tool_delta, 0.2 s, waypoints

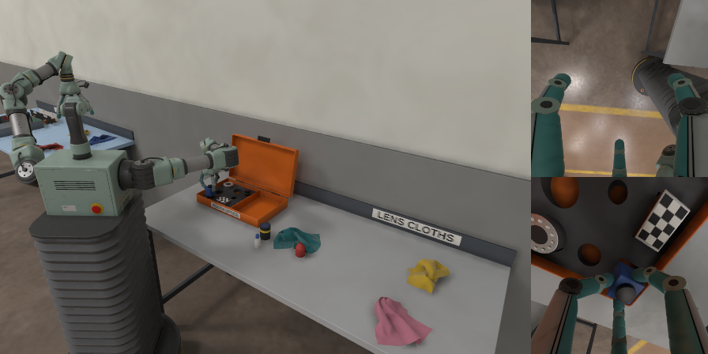R -286 882 1707, 0 100 1, -60 1 -80, 33, tips 0 -17 145, 26 14 146, -24 13 146. L -932 471 1711, 0 100 0, 100 0 -1, 142, tips 0 82 147, 71 -41 147, -71 -41 147. Base. Camera 966, 0 43 90, 100 -1 0

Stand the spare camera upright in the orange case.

R500501501499500500485t500508496i480493492m520495492 L500500500 B500500500
